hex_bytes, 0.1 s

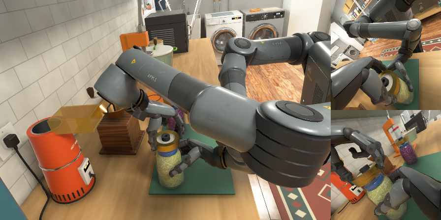R -41 462 517, -92 34 -17, -18 0 98, 76, tips 17 1 125, 28 96 127, 6 92 126, -17 91 121. L -44 377 514, -1 100 0, -80 -1 -60, 67, tips 18 -4 124, 27 -87 125, 6 -88 124, -13 -42 57. Camera 542, -6 48 87, 99 12 0

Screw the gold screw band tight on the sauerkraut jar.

8008008008008008005D58008008008008008008008008008008008008008008008008008007317F08948287FF7B380E8007B5819800800800
